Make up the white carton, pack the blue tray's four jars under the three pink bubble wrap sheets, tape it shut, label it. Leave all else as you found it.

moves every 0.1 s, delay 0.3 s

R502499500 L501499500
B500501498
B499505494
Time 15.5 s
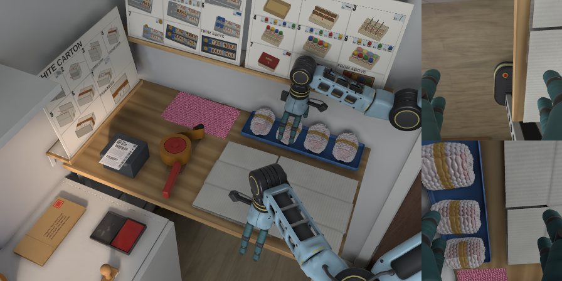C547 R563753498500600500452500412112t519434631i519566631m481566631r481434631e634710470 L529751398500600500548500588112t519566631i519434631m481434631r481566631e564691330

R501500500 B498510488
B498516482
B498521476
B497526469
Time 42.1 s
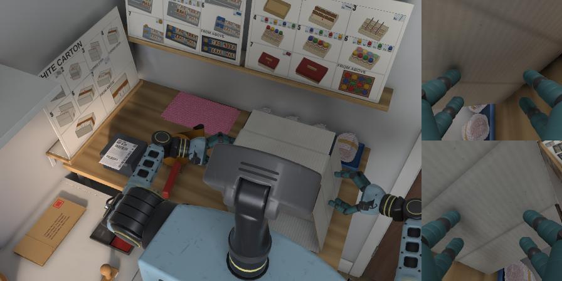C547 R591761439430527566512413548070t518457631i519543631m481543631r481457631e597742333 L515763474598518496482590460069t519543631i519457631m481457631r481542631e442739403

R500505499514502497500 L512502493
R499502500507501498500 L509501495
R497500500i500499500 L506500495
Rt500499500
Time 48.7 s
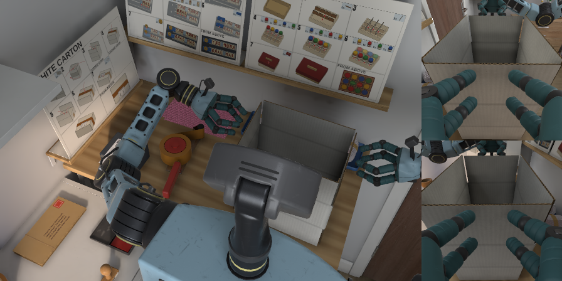C547 R595716429414531539542500591035t519474631i519526631m481526631r481474631e612725342 L515716466587531460458500409035t519526631i519475631m481474631r481526631e438721420

R466499512495501489500 L533498481506500511500
R463502514492500482500 L536503480509500517500
R462508514490500477500 L537509481511500522500i500499500
R464514513488500475500i500501500 L536515483512500525500
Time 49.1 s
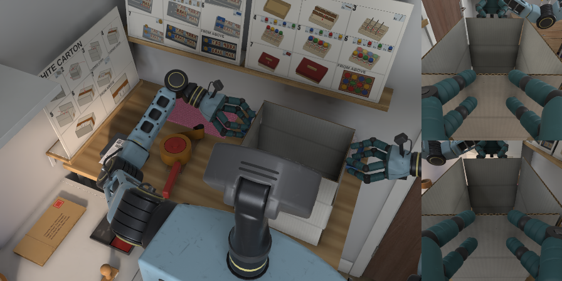C547 R586716432415535539542500591035t519474631i519526631m481526631r481474631e610726343 L524716461585535460458500409036t519526631i519475631m481474631r481526631e440721420

R467522511488500474500 L533521486512499526500
R470528509488500475500 L530527489512499525500
R476534505489500476500r500499501 L524533493511500523500
R481537501490500478500r500498501 L518537497510500521500
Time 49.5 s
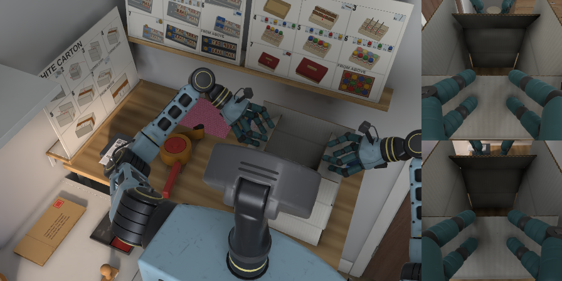C547 R575720436427559534542500591036t519474631i519526631m481526631r481475631e609722348 L534720456573559466458500409036t519526631i519474631m481475631r481526631e444718424

R489540496491500480500 L510540502510500520500m500498501
R496541493491500481500m500499501 L504540505510500519500
R505540490490500479500r500496501 L496538508510499521500
R512537489489500477500 L489536509511499523500
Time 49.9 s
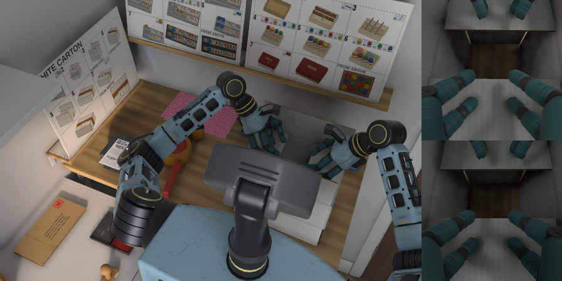C547 R568731438447581525542500591036t519474631i519526631m481527631r481476631e607718355 L542731454553581475458500409036t519526631i519474631m481475631r481527631e452715428

R517531488488500475500r500496501 L482532510512500525500m500497500r500499500
R520526488489500476500m500500499r500496501 L479527510512500524500
R519518489491500480500m500500499r500496501 L481519508510500520500
R514512492494500485500e500492505 L486512506507499514500m500497501
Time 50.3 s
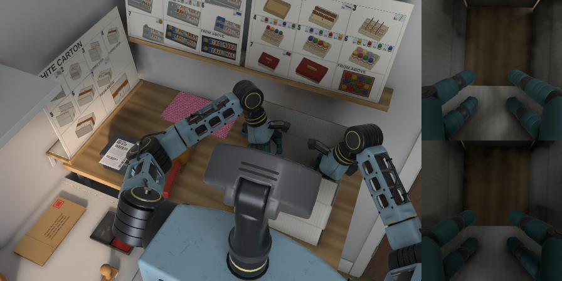C547 R571747435473596512542500591036t519474631i519526631m481526632r481475631e605717357 L539746458527595487458500409036t519526631i519474631m481475631r481526631e459713430

R508506495r500497500 L492506503504500508500
R503503497 L497502500501500503500
R499498500501501504500r500498500 L502498498498500497500
R494493503504500510500 L507493496495500490500
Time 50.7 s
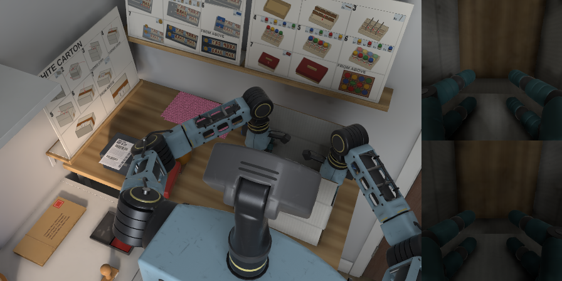C547 R576751432492600504542500591036t519474631i519526631m481526631r481473632e605715359 L533752461509600496458500409036t519526631i519474631m481473631r481526631e460712430

R486484507509500519500 L515484492491500481500m500499500e491502499
R480474509512500525500r500499500 L520473488488500474500
R481461510514500530500 L518461486486500470500
R487452510515500531500r500501500 L512451486486500469500m500501500
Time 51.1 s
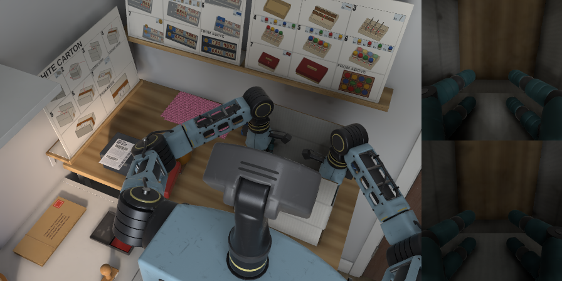C547 R574750433484599507542500591036t519474631i519526631m481526631r481472631e605715358 L536750460516598492458500409036t519526631i519474631m481472632r481526631e460712430

R498447508515500531500 L502447489486500470500r500501500
R507447506514500529500 L494447493487500472500m500502500
R511457503511500524500r500502500 L489456496489500476500
R511468501509500518500 L489468498491500482500
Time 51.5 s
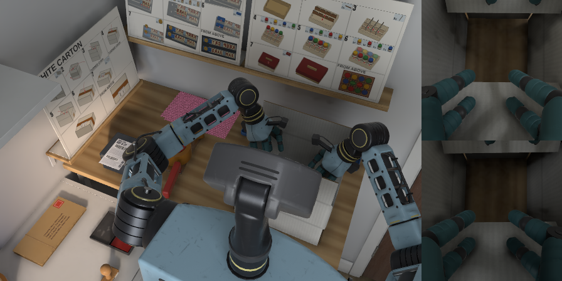C547 R568737437456588520542500591036t519474631i519527631m481526631r481472631e606717356 L541737456544587480458500409036t519526631i519474631m481472631r481526631e455713429

R507483499 L493482498494500489500
R504491498503500505500
R501497499
L500498499500501499500
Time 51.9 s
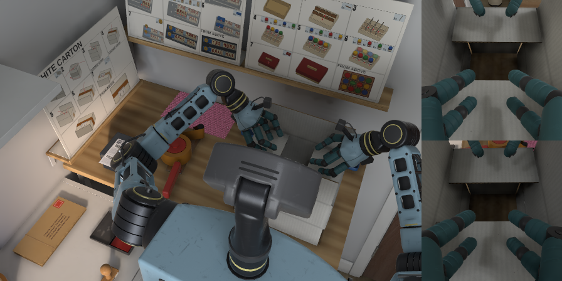C547 R571723438434569530542500591036t519474631i519527631m481526631r481474631e608719353 L538723454566569470458500409036t519526631i519474631m481474631r481527631e447716427

hold
hold
R497489497499500498500t500494500i500505500m500506501r500494500 L502490499501500502500t500506500i500494500m500494500r500506500
R494477496498500495500t500483500i500517500m500517501r500483500 L505478500502500505500t500517500i500483500m500483500r500517500
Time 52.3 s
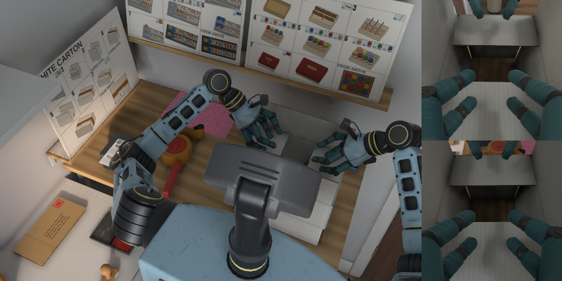C547 R572722438433568531542500591036t519474631i519527631m481526631r481474631e608719353 L538722454567568469458500409036t519526631i519474631m481474631r481527631e447716426

R489459491497500492500i500516500m500516500 L511460506504500508500
R484448484496500491500 L517447513505499508500r500511500
R475447472499500493500 L525444523507499505500
R467454462503500495500 L532449531508499500500
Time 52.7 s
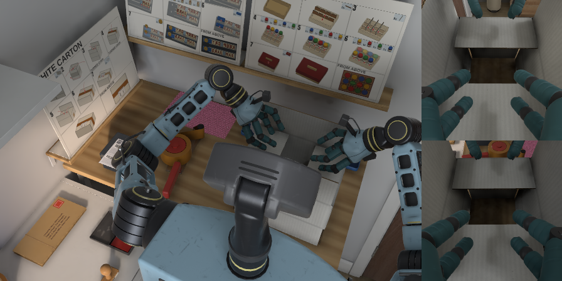C547 R570716438437572529542500591061t519461631i519538632m481538632r481462632e609715355 L539716455564571470457500409062t519540631i519462631m481462632r481538631e451712429

R458472452508499497500 L540462539512500495500
R451488446512499498500e505519483 L546476543516500490500
R446503444514498499500 L551489544519500487500
R445513448515498499500 L551500541520499487500
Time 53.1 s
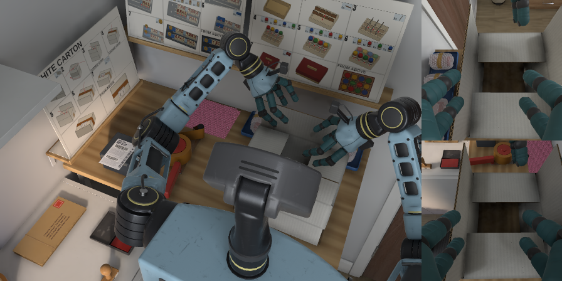C547 R562701429443576531542496590069t519457631i519543631m481543631r481457631e609710357 L548700464561575475458504409070t519543631i519457631m481457631r481542631e463701434

R452524462512498500500 L545514530517499489500
R462533480509498500500 L536527516513499492500
R478535501 L522533500508499495500
R492532515 L508532488
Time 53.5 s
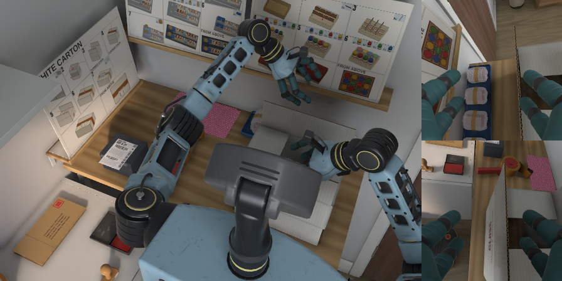C547 R544702411445571543542479588069t519457631i519543631m481543631r481457631e610717351 L565696479570570488459527413070t519543631i519457631m481457631r481543631e478691434

R504522523 L496522479502499498500e477530500
R509513525 L490512473
R511508524 L487506471
R511508524 L487507470r500502500
